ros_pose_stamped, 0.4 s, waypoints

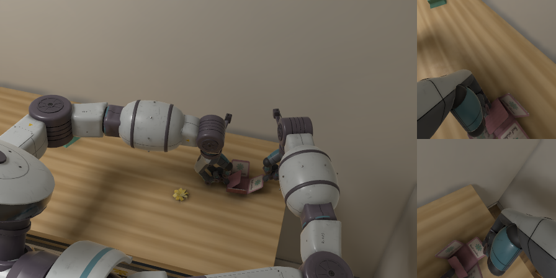R 783 -397 879, -20 57 -80, 47 -66 -59, 0, tips 30 54 100, 25 64 155, 8 55 93. L 759 -271 839, 11 -60 -80, -7 -80 59, 0, tips 30 -55 100, 26 -61 154, 8 -54 93. Base. Camera -297 -539 2055, 69 22 -69, 33 -95 3
right_pose: {position: {x: 0.7828, y: -0.3969, z: 0.8793}, orientation: {x: -0.910, y: -0.266, z: 0.018, w: 0.318}}
right_gripper: {position: 0.0000}
right_thumb: {thumb_x: 0.0300, thumb_y: 0.0545, thumb_z: 0.0998}
right_index: {index_x: 0.0251, index_y: 0.0640, index_z: 0.1549}
right_middle: {middle_x: 0.0081, middle_y: 0.0546, middle_z: 0.0932}
left_pose: {position: {x: 0.7590, y: -0.2706, z: 0.8387}, orientation: {x: 0.947, y: -0.017, z: 0.062, w: 0.314}}
left_gripper: {position: 0.0000}
left_thumb: {thumb_x: 0.0297, thumb_y: -0.0546, thumb_z: 0.0997}
left_index: {index_x: 0.0256, index_y: -0.0608, index_z: 0.1539}
left_middle: {middle_x: 0.0084, middle_y: -0.0544, middle_z: 0.0930}
base: {forward: 0.0000, left: 0.0000, turn_left: 0.000}

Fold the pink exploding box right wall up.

right_pose: {position: {x: 0.7747, y: -0.3499, z: 0.8860}, orientation: {x: -0.908, y: -0.268, z: 0.022, w: 0.320}}
right_thumb: {thumb_x: 0.0300, thumb_y: 0.0546, thumb_z: 0.0995}
right_index: {index_x: 0.0260, index_y: 0.0588, index_z: 0.1535}
right_middle: {middle_x: 0.0081, middle_y: 0.0546, middle_z: 0.0931}
left_pose: {position: {x: 0.7590, y: -0.2688, z: 0.8380}, orientation: {x: 0.947, y: -0.017, z: 0.061, w: 0.315}}
left_thumb: {thumb_x: 0.0303, thumb_y: -0.0547, thumb_z: 0.0996}
left_index: {index_x: 0.0255, index_y: -0.0608, index_z: 0.1533}
left_middle: {middle_x: 0.0082, middle_y: -0.0539, middle_z: 0.0935}
base: {forward: 0.0000, left: 0.0001, turn_left: 0.000}
